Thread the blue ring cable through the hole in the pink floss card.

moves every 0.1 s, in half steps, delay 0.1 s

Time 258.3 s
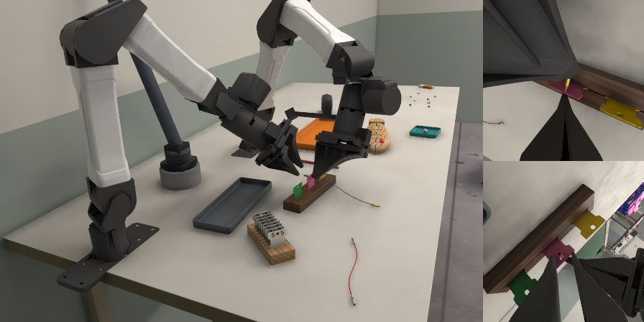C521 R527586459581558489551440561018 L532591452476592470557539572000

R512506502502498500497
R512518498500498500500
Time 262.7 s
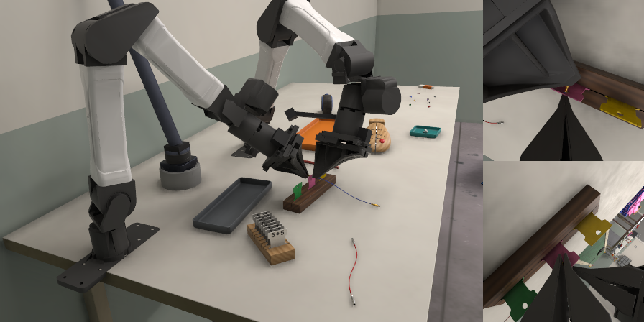C521 R530589458581558490551440561003 L533591451476592470558539572000

hold
hold
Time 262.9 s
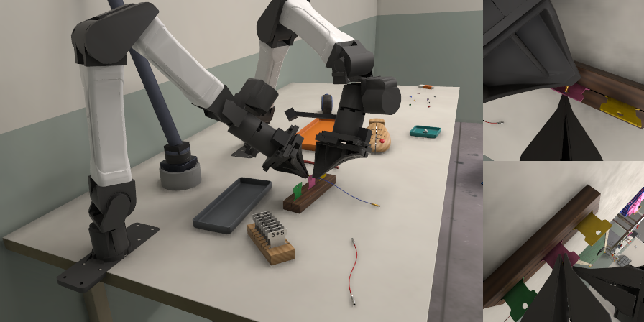C521 R530589458581558490551440561003 L533591451476592470558539572000

R513492508
hold
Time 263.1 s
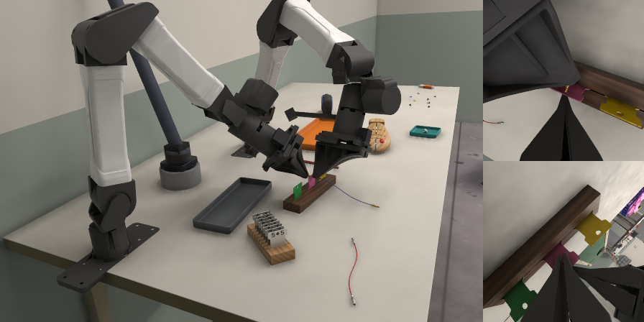C521 R530589458581558490551440561003 L533591451476592470558539572000

hold
L498490498498500498520
